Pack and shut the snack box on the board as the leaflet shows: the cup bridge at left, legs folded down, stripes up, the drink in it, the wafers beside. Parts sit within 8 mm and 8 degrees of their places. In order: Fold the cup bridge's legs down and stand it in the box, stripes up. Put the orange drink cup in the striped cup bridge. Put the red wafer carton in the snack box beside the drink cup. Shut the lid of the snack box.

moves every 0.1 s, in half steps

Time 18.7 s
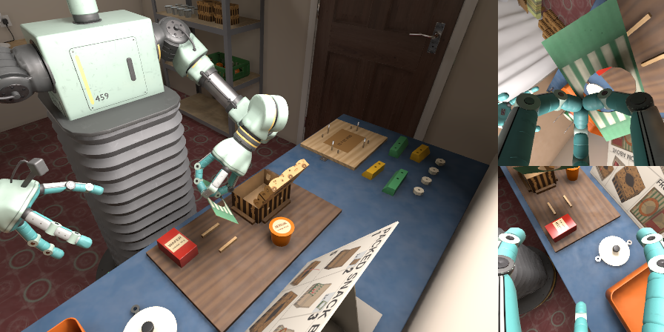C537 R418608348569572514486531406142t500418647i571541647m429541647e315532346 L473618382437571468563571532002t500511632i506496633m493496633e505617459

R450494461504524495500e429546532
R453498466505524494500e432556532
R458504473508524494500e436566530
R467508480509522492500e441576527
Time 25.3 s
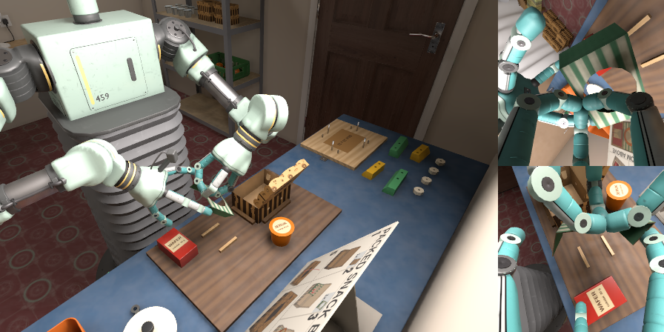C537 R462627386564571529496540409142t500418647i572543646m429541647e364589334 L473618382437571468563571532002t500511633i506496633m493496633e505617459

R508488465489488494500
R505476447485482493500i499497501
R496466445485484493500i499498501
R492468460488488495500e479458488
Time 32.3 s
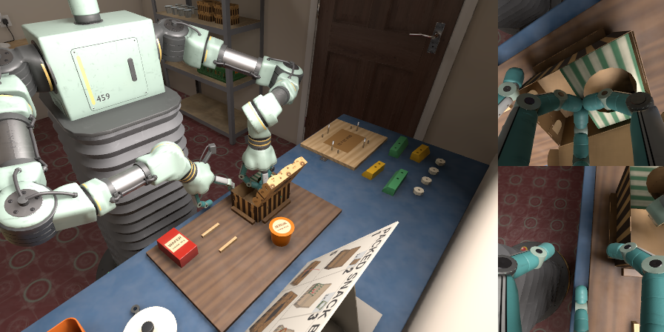C537 R475649422538579548543531415073t500455647i538522646m462523647e401597347 L507646418500600498566501575002t500511633i506496633m493496633e528589486

L500538497
L498532499
L498522499
L497514500
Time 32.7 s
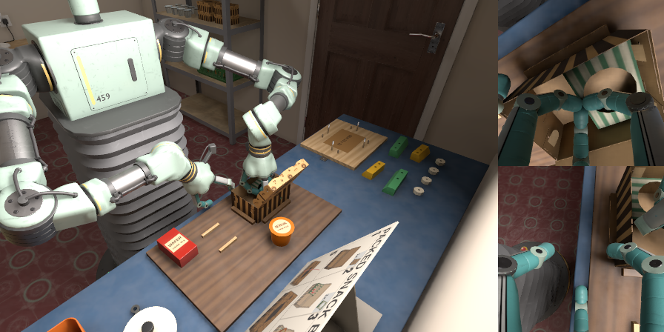C537 R475649422538579548543531415073t500455647i538522646m462523647e401597347 L507652418500600498566502575002t500511633i506496633m493496633e527592486

hold
L497502500
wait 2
Li496502497m504502497
L498500499t500498499i499500498m501501498
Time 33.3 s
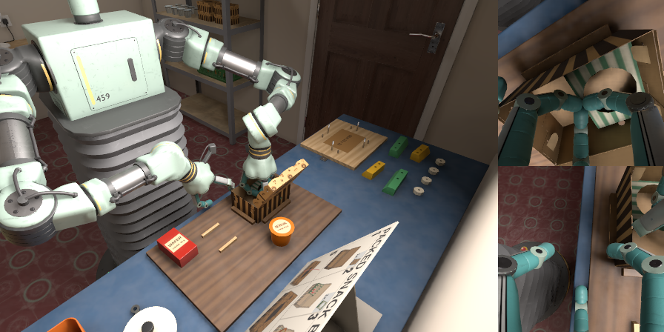C537 R475649422538579548543531415073t500455647i538522646m462523647e401597347 L507653418500600498566502575002t500511632i506496633m493496633e527593486

Lt500501500i503498500m498499500
L498498499i505498500m496498500
Lt500502501i505498501
hold
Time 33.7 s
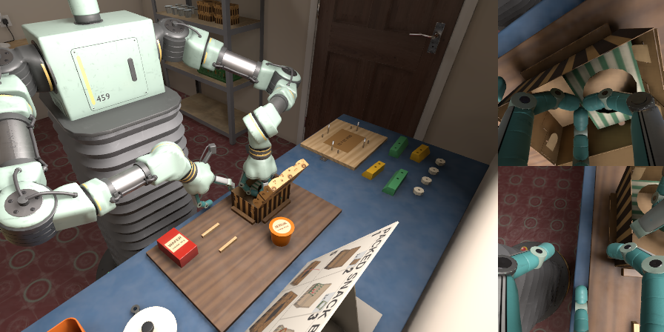C537 R475649422538579548543531415073t500455647i538522646m462523647e401597347 L507653417500600498566502575007t500512632i510494632m490494632e527593486

Li501499500
hold
Lt500508504
hold
Lt500508503
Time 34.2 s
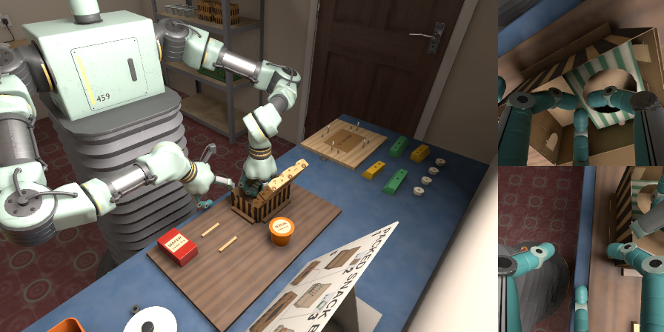C537 R475649422538579548543531415073t500455647i538522646m462523647e401597347 L507653417500600497566502575013t500519636i511494632m489494633e527593486

Lt500507501
Lt500507501
Lt500507501
Lt500506501
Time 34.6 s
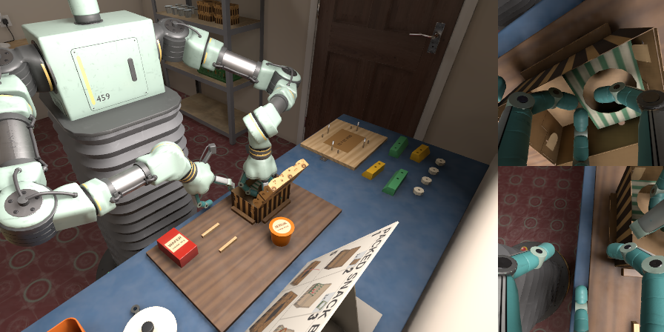C537 R475649422538579548543531415073t500455647i538522646m462523647e401597347 L507653417500600497566502575019t500527637i511494632m489494633e527593486

Lt500504500
hold
hold
L494498495
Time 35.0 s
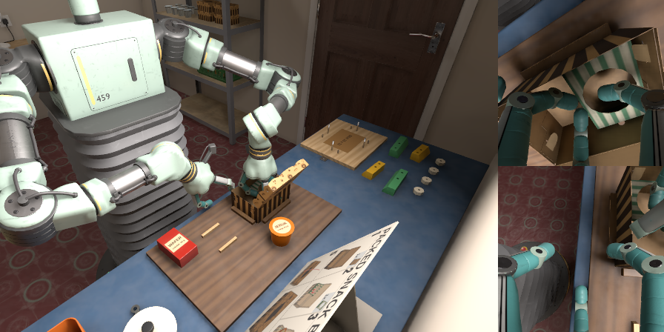C537 R475649422538579548543531415073t500455647i538522646m462523647e401597347 L507653417500600497566502575022t500531637i511494632m489494633e527593486

L489496491
L489490491t500500499
L491482495
L493464499
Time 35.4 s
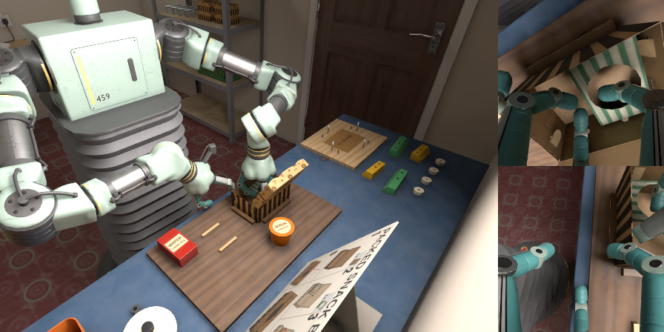C537 R475649422538579548543531415073t500455647i538522646m462523647e401597347 L506652416500600497566502575022t500531637i511494632m489494633e527593485

L496448502
L497434503
L499432502
L497448503
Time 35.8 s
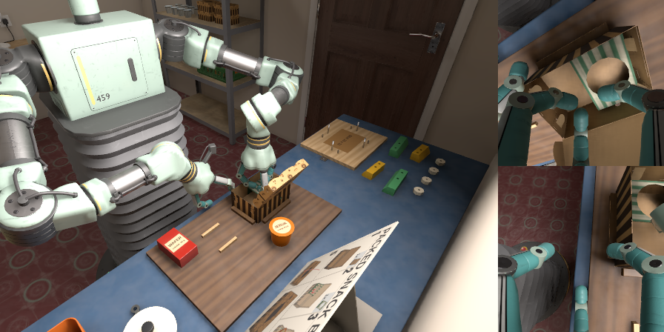C537 R475649422538579548543531415073t500455647i538522646m462523647e401597347 L506643416501600497566502575022t500531636i511494632m489494633e528589484

hold
L497484500
hold
L497496500
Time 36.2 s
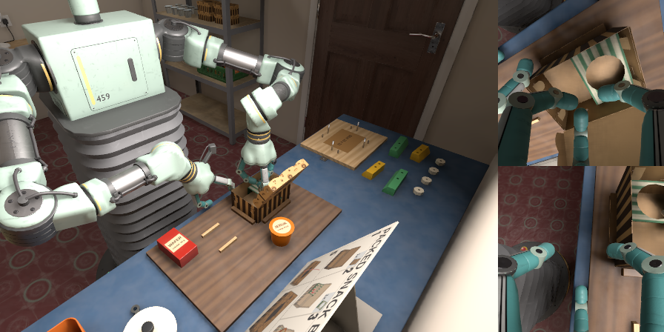C537 R475649422538579548543531415073t500455647i538522646m462523647e401597347 L506640416500600497566502575022t500531636i511494632m489494633e529586484

hold
L496496502501502498500t500496496i512493500m488493500
R491494498 L495488503501510498500t500503498i520489504m480489504
R487488494 L494474508501522498500t500508506i525486514m475486514
R473480485 L490448512500546500500t500520513i523487513m477487513
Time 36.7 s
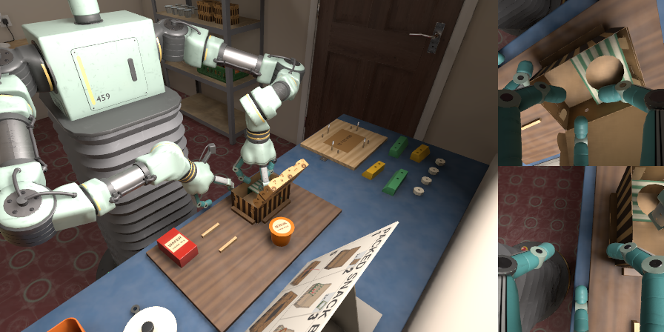C537 R474649422538579548543531415073t500455647i538522646m462523647e400597346 L506639417501600498569501572051t500533636i529484639m471484639e529585484

R462472476 L489422517500570500500t500516510i515491508m485491508
R447464461501502498500 L490396512500596500500
R436456442 L497380503501614498500m497498500
R425452422501504498500 L513378482500624500500
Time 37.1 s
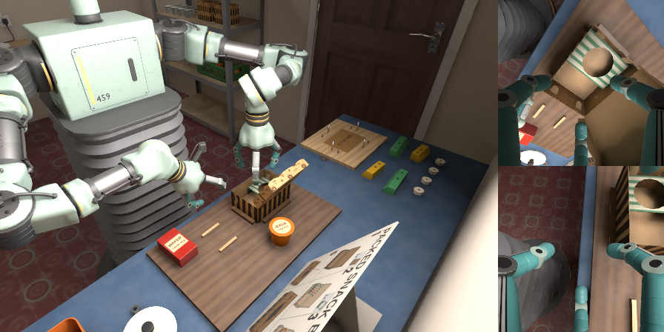C537 R468645417539579548542531415073t500455647i538522646m462523647e393594342 L505626419500600498593501537084t500549647i543475647m457475647e531574485

R415450406503506500500 L530386457502628501500t500502500
R408450395503506500500 L548404430502632501500
R407448389503506497500 L561422411502634501500
R406446388503506497500 L571444395499636502500
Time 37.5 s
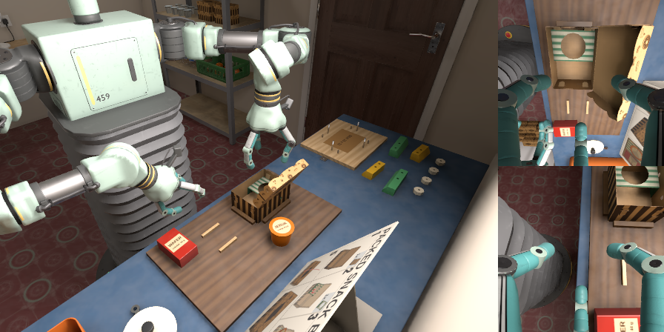C537 R455637402541578547540531414074t500455647i538522646m462523647e373586334 L511611410498600499595502470085t500551647i544475647m456474647e531559478

R406446388503508497500 L578462388499636502500
R407446389503508497500 L580482385496634502500
R409448390504508498500 L579498383496632502500
R409448393 L575518388495630503500
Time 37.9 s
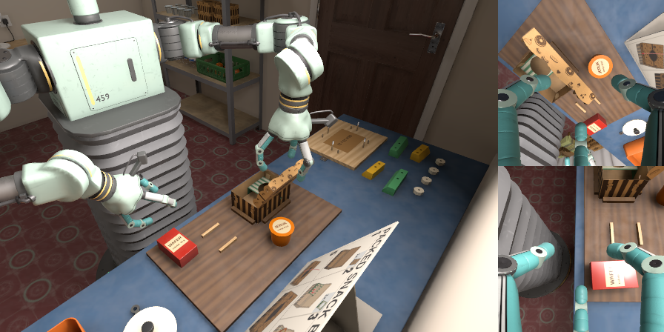C537 R441629384544577547537532413074t500455647i538522646m462523647e350578331 L523607393496600501554503416085t500551647i544475647m456474647e527551463

R411450395503506500500 L569536396495628503500
R412450393501506498500 L556562411493630502500
R411448392503508497500 L539584431493630502500
R412450396 L515606460493632502500
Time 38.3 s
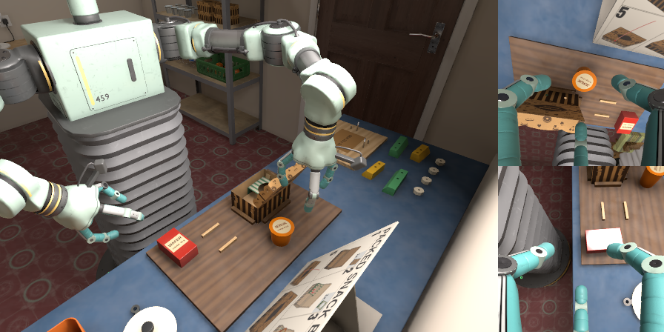C537 R428622367547576546534533412074t500455647i538522646m462523647e330571335 L532614377494600502489501401085t500551647i544475647m456474647e519553446

R417452403503506497500 L492616491493628502500
R435460422501504498500 L474614512495616503500
R451468443501504498500 L468606526495596503500
R472480469e484482507 L471582525496568505500
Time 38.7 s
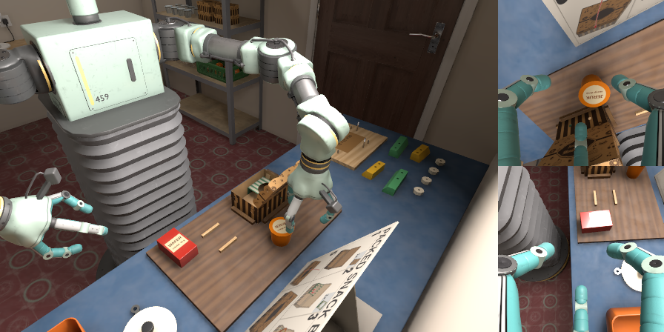C537 R417616354549574546532533411074t500455647i538522646m462523647e318568340 L530632377494600503432498426085t500551647i544475647m456474647e518562443

R484488484e492490504 L478558521497542503500
R494494495 L484532513
hold
hold
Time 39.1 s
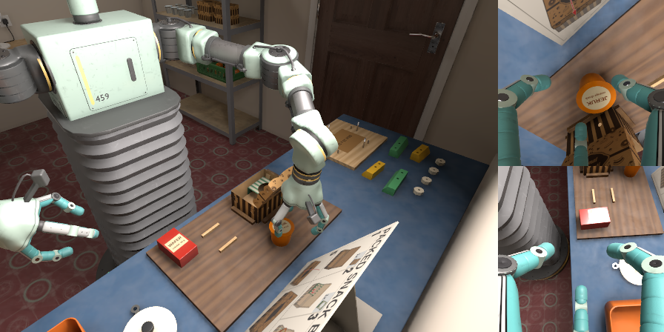C537 R415615351549574546532534411074t500455647i538522646m462523647e317566340 L527639379493600503420497440085t500551647i544475647m456474647e519566445

hold
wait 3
R503498505 L501498506
L502498507
hold
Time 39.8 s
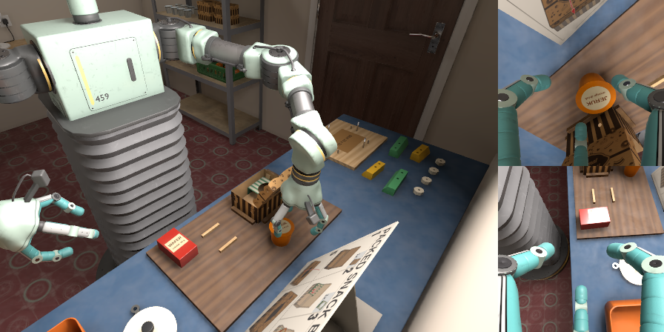C537 R415615351549574546531534411074t500455647i538522646m462523647e317566340 L527640379493600503420497440085t500551647i544475647m456474647e519566445

hold
hold
hold
L497502503
L496508505
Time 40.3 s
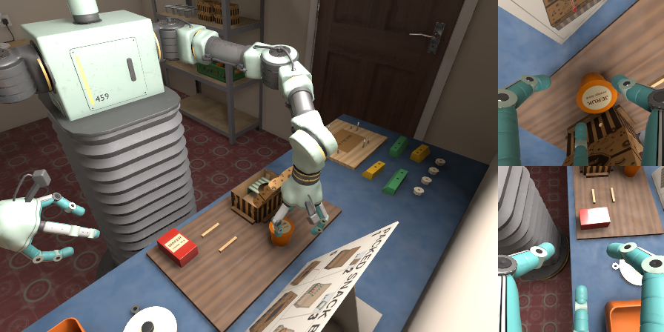C537 R415615351549574546531534411074t500455647i538522646m462523647e317566340 L528640379493600503420497440085t500551647i544475647m456474647e519566446

L492518506498502499500
L491526508
L491530508
L491532508
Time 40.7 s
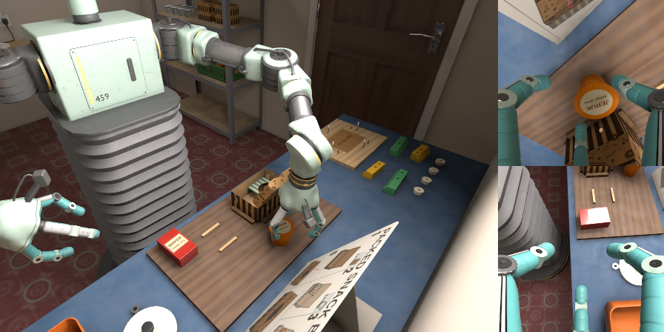C537 R415615351549574546531534411074t500455647i538522646m462523647e317566340 L526644380494600503420497441085t500551647i544475647m456474647e520568446

L492526506
L493518505
L496510505
hold
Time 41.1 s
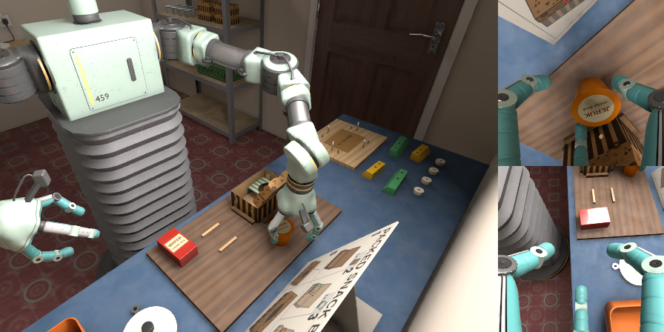C537 R415615351549574546531534411074t500455647i538522646m462523647e317566340 L526647380494600503420497441085t500551647i544475647m456474647e519570446

hold
hold
hold
Lt500490500m508505500
hold
